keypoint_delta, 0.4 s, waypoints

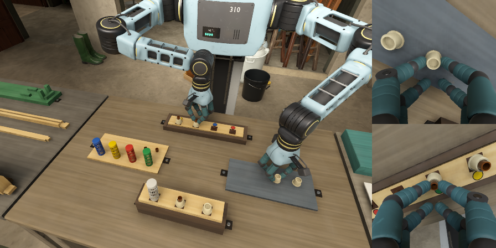R 46 540 603, 0 100 0, -80 0 60, 8, tips 19 -12 131, 19 13 131, -19 9 130, -19 -9 130. L 270 570 376, 0 100 0, -96 0 -27, 16, tips 19 15 131, 19 -17 131, -19 -13 130, -19 14 130. Base. Camera 598, -1 69 72, 100 1 0

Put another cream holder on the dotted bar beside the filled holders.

R499501501495499504508499494t500503499i500496498m500500500r500500500 L500484500514500504486500496t500498499i500504499m500500500r500500500 B500500500
